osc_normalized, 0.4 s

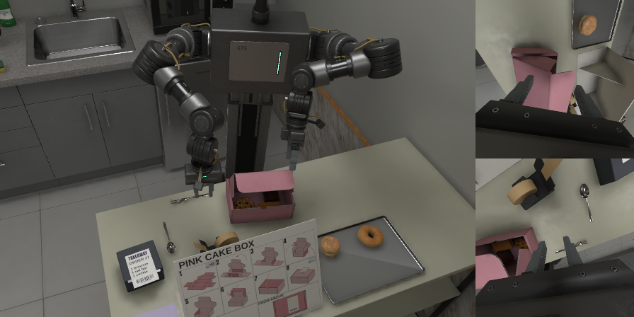R 603 -180 192, 0 0 -100, 14 -99 0, 34. L 491 108 238, 38 -4 -93, 93 -2 38, 80. Base. Camera 1421 -122 1194, -70 4 -71, 0 100 5

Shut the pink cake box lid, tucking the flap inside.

[-0.004, -0.001, 0.004, 0.000, 0.000, 0.000, 0.38, 0.002, -0.293, 0.009, 0.042, -0.037, 0.204, -0.61, 0.000, 0.000, 0.000]
